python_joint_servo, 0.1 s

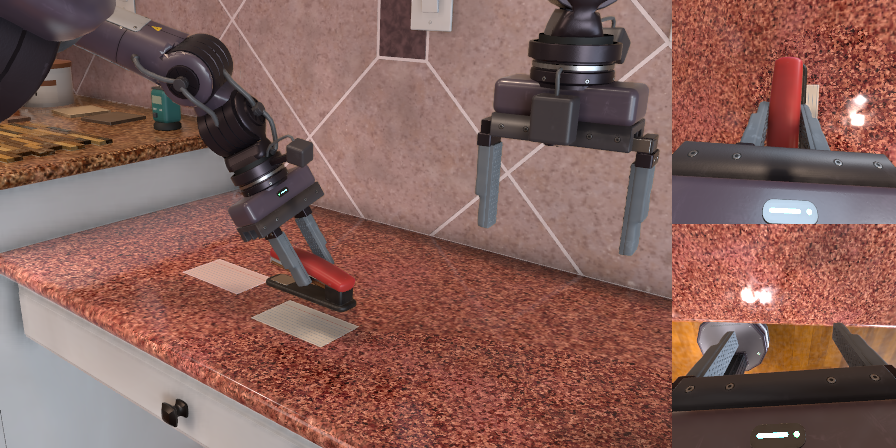R joints -28 127 20 96 -73 31 116, 465 -431 237, 0 0 -100, 0 -100 0, 110. L joints 97 8 -118 76 -36 10 62, 577 -99 86, 20 -44 -88, -94 16 -29, 33. Torso joints 694. Camera -119 -594 429, 79 52 -32, 55 -83 1
right.servo_j([-0.480, 2.215, 0.342, 1.677, -1.269, 0.533, 2.027])
right.gripper.move(0.110)
left.servo_j([1.693, 0.134, -2.059, 1.322, -0.630, 0.168, 1.082])
left.gripper.move(0.033)
torso.move(0.694)

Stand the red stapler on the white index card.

right.servo_j([-0.480, 2.214, 0.340, 1.677, -1.269, 0.532, 2.026])
left.servo_j([1.662, 0.152, -2.077, 1.300, -0.606, 0.168, 1.044])
left.gripper.move(0.023)
